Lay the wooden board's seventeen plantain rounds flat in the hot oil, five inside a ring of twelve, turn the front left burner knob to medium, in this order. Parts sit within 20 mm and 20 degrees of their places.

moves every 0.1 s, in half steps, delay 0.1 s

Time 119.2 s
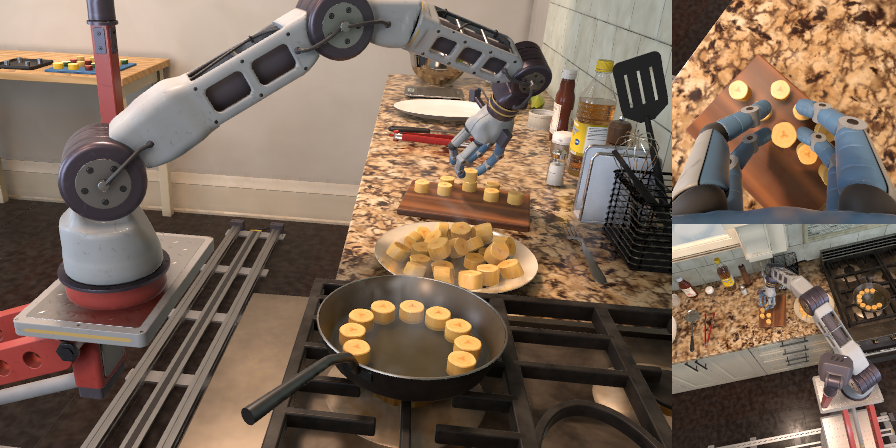C523 R574599566476587544588500547026t518479647i518521647m482522647r482478647e502525508

hold
R496488489m500497499
R492474473r500503499
R483458445499498503500
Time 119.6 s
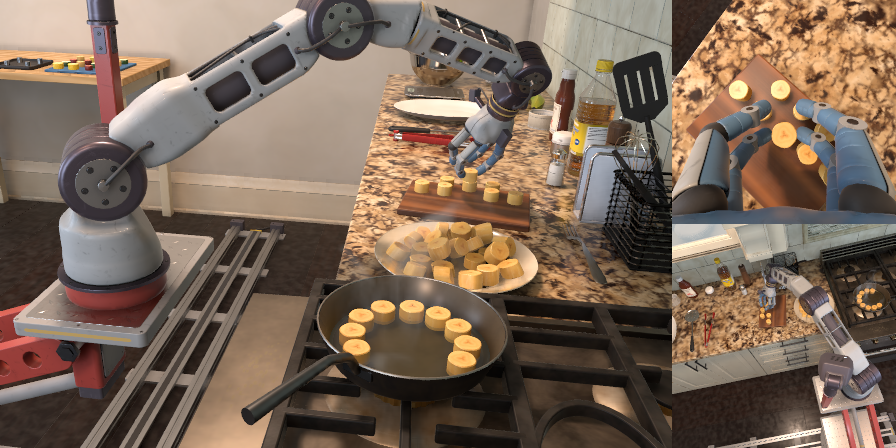C523 R573597565476587544588500548026t518479647i518521647m482522647r482478647e500523507

R473454422499496503500m500497499r500504499
R467456401497494505500
R464464394495494506500m500496499
R465478389496492508500
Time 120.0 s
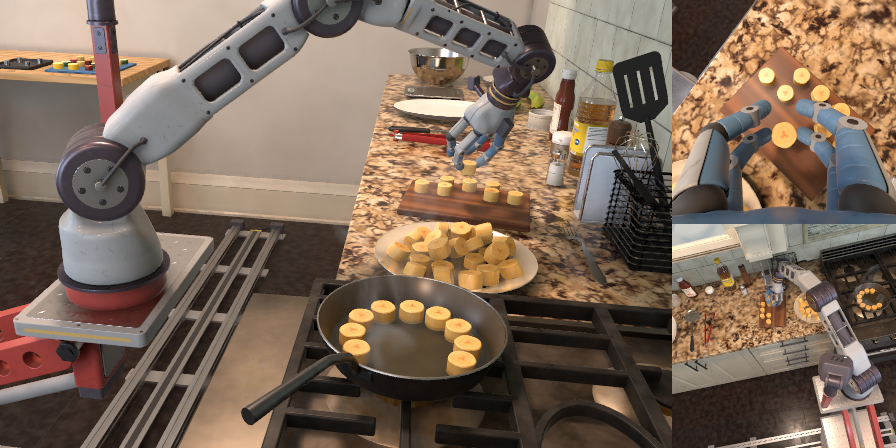C523 R568589548473587542587502550026t518479647i518521647m482522647r482478647e495512497

R463484388496490508500r500504499
R463490388494490508500m500496498
R461490389494492508500
R463490388494492508500
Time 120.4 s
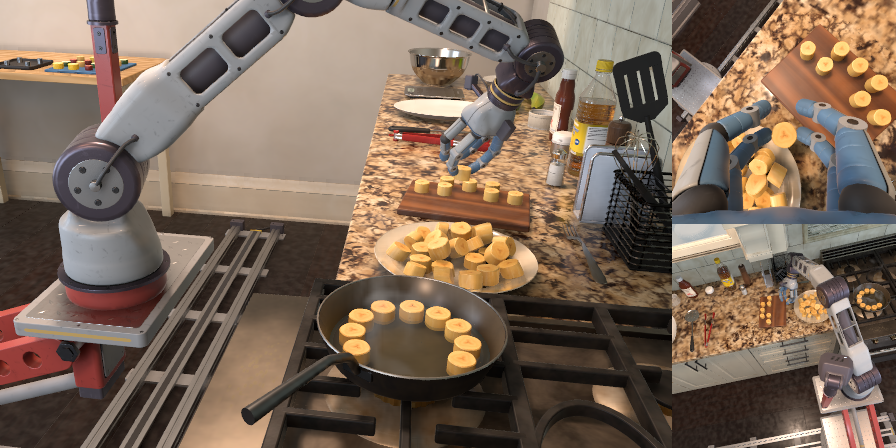C523 R561586529468586539584507554026t518479647i518521647m482521647r482478647e492507490

R463490388494490508500r500505499
R463490390494490508500
R463490390494490508500
R463490388494490506500
